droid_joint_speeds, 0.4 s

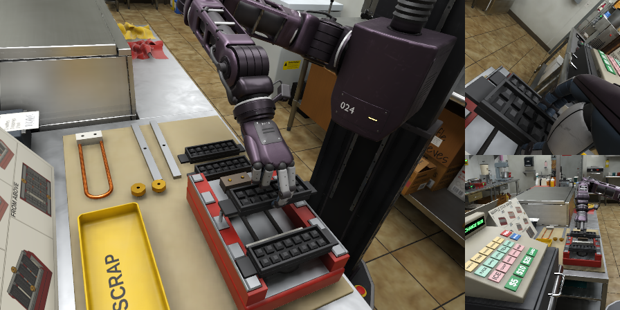R joints 110 38 -109 113 100 -33 3, 461 19 141, 5 13 -99, 35 92 14, 38, tips 13 14 105, 19 64 105, 5 64 105, -8 34 48, -18 34 44. Torso joints 578. Base. Camera 797 207 484, -62 -51 -60, -70 71 11

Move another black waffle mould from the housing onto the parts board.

[0.14, 0.71, -0.03, 0.40, 0.26, -0.23, -0.43, 0.71, 0.000, 0.000, 0.000, 0.000, 0.000, 0.000, 0.000, 0.000, 0.000, 0.000, 0.000, 0.000, 0.000, 0.000, 0.000, -0.004, 0.000, 0.000, 0.000]
